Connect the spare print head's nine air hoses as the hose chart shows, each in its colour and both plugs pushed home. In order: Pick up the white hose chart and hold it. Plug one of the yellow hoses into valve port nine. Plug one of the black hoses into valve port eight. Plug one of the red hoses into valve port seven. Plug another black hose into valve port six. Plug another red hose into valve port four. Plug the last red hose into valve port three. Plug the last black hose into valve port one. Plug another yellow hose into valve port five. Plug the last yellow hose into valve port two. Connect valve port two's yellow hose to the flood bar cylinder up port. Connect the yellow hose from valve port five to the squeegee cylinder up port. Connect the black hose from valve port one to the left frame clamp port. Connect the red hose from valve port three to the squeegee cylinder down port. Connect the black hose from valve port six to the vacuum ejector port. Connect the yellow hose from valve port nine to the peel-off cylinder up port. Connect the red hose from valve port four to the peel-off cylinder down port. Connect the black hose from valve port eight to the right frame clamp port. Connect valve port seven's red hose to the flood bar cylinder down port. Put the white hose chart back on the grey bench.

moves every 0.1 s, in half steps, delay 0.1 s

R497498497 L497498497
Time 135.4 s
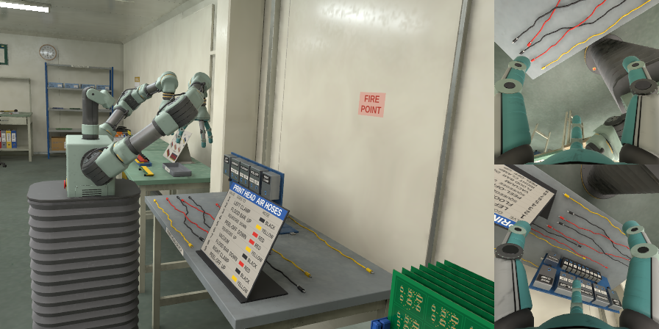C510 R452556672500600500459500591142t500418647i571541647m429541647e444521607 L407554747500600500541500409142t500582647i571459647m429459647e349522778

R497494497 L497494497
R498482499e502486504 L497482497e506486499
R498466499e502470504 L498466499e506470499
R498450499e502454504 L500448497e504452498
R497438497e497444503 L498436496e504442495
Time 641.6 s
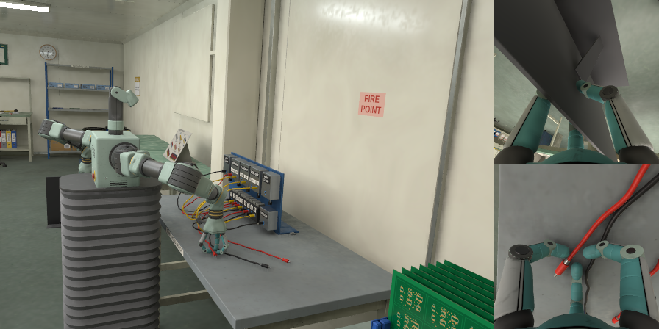C510 R477663638502600498592499540024t500479632i517510631m482510632e455575579 L271650834488597522543525414000t500507647i505494646m496494645e255563762

R500510496
Rt500504501
Rt500503501i497498501m504498501
Rt500503501i497498501m504498501
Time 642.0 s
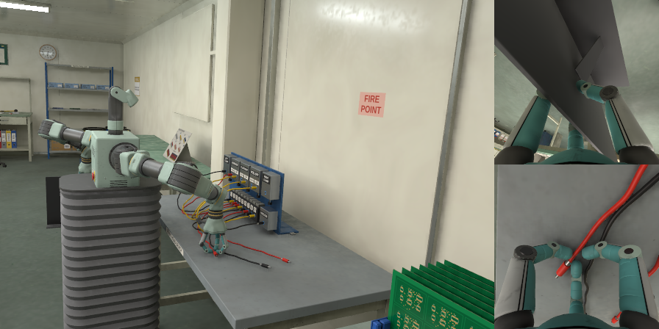C510 R477663638502600499592499540016t500484632i515509632m486508632e455575579 L271650834488597522543525414000t500507647i505494646m496494645e255563762

Rt500503501m504498501
Rt500504500i501500500m504498500
Rt500504500m499500500
Rt500504500m499500500
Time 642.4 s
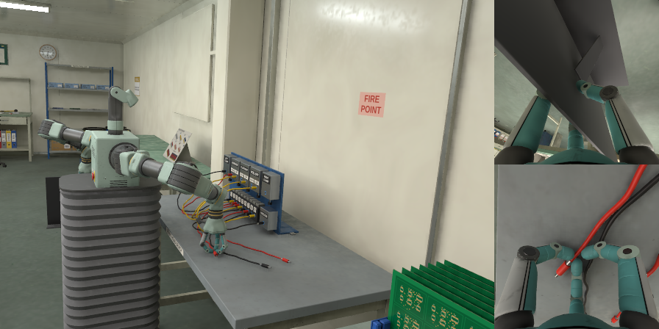C510 R477663638502600499592499540011t500488632i514509632m490506633e454575579 L271650834488597522543525414000t500507647i505494646m496494645e255563762

Rt500500499i499499500m502498499
Rt500502498i495496497m506495496
Rt500505496i491494494m510493493
Rt500507496i490494494m510493493
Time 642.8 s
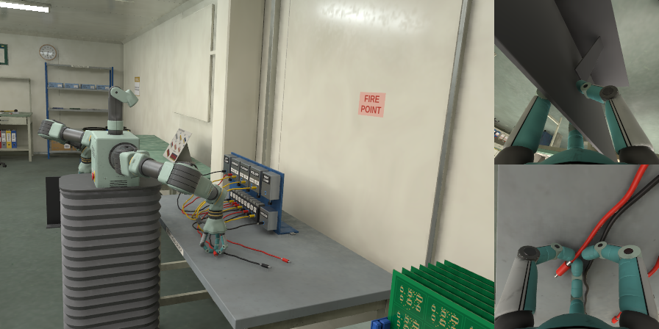C510 R477663638502600499592499540010t500488631i514509631m491506631e454575579 L271650834488597522544525414000t500507647i505494646m496494645e255563762

hold
R499502493
R499494493497500501500
R499484493
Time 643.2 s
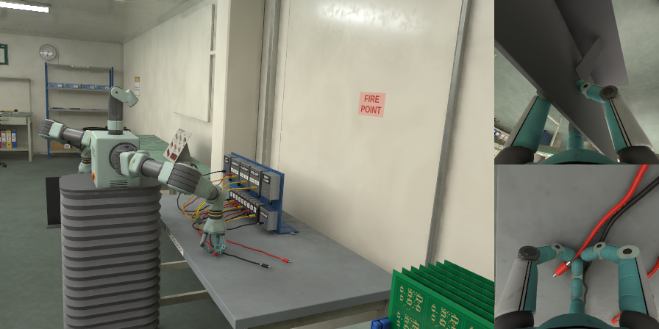C510 R477663638502600499592499540007t500489631i512508630m492506631e454575579 L271650834488597522543525414000t500507647i505494646m496494645e255563762

R500476496
R498464499t500506497i494495496m507495495
R498456504t500503499i497497499m504497498
R497448507i498498499m503497498
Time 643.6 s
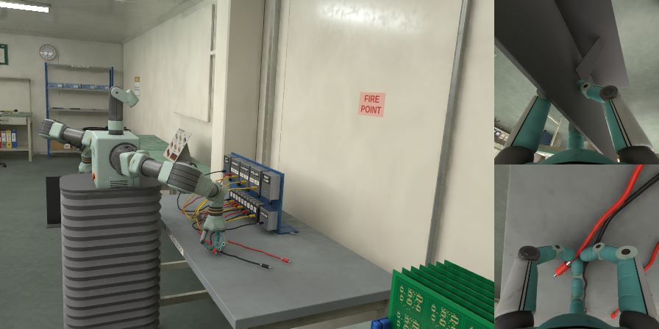C510 R477659638501600498592500540007t500489631i511508630m492506631e454574578 L271650834488597522543525414000t500507647i505494646m496494645e255563762

R496442509
R496448509
hold
hold
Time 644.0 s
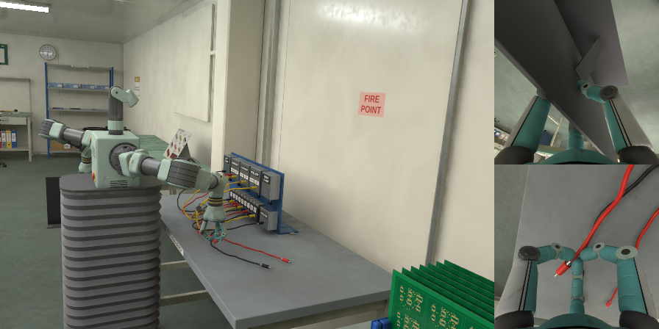C510 R477650640502600498592499540007t500489632i512508631m492506632e453571578 L271650834488597522543525414000t500507647i505494646m496494645e255563762

R499496497
hold
hold
hold
hold
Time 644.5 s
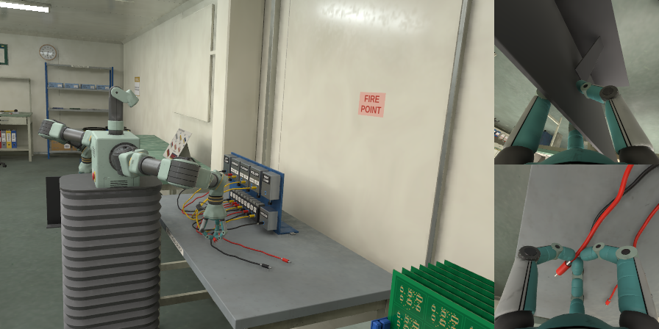C510 R476649640501600498592500540007t500489632i512508631m492506632e453571578 L271650834488597522543525414000t500507647i505494646m496494645e255563762

hold
hold
hold
hold
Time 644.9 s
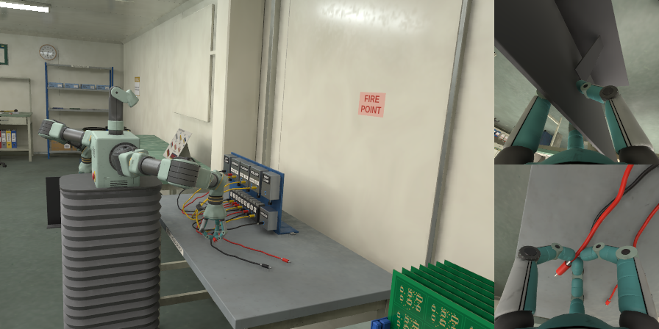C510 R476649640501600498592500540007t500489632i512508631m492506632e453571578 L271650834488597522543525414000t500507647i505494646m496494645e255563762

hold
hold
hold
R497492505500492500500e505490504
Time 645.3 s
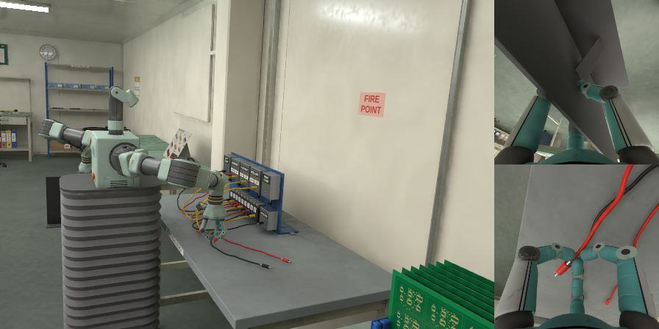C510 R476649640501600498592500540007t500489632i512508631m492506632e453571578 L271650834488597522543525414000t500507647i505494646m496494645e255563762

R496482514500482500500e511484514
R493472525500470500500
R491464533500464500500
R489458537500458500500
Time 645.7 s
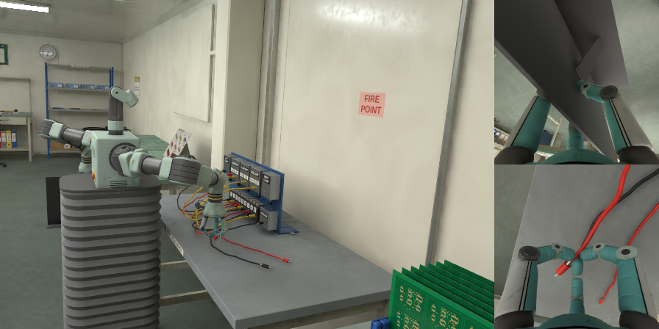C510 R476647642502600498588500548007t500489632i512508631m492506632e455569579 L271650834488597522543525414000t500507647i505494646m496494645e255563762

R489456539500456500500
R488456541500454500500
R488456541500454500500
R488456541500454500500
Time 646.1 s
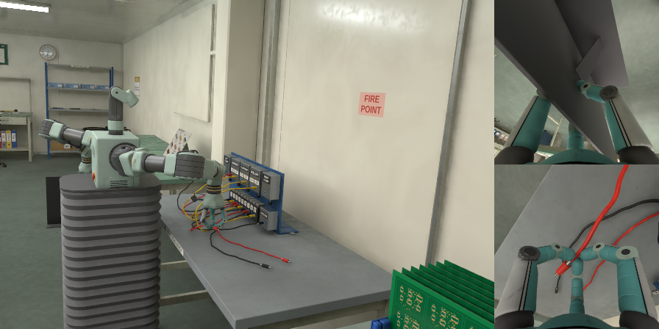C510 R474639651503600498571500571007t500489632i512508631m492506632e459564585 L271650834488597522543525414000t500507647i505494646m496494645e255563762

R488456541500454500500
R487456542500454500500
R484458543500456500500
R483458545502456501500
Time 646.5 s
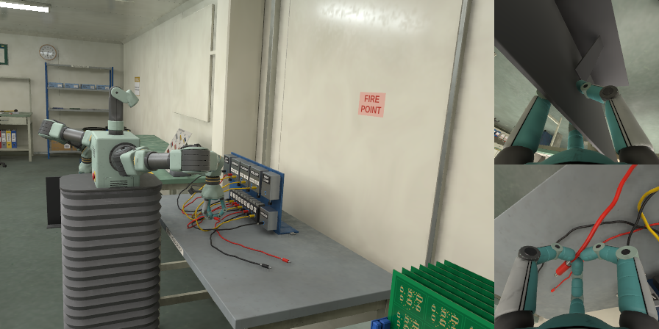C510 R472632657503600498551500586007t500489632i511508631m492506632e462560590 L271650834488597522543525414000t500507647i505494646m496494645e255563762

R482458544502454501500
R481458546500454500500
R478460547500454500500i498497498
R477460549500454500500
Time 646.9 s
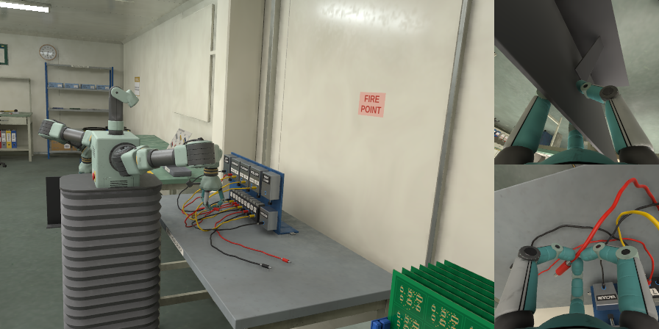C510 R469625666503600499527500596007t500489632i511508631m492506632e466556597 L271650834488597522543525414000t500507647i505494646m496494645e255563762

R475460550500454500500
R474460552500456500500
R471462553502456501500
R469462556502454501500
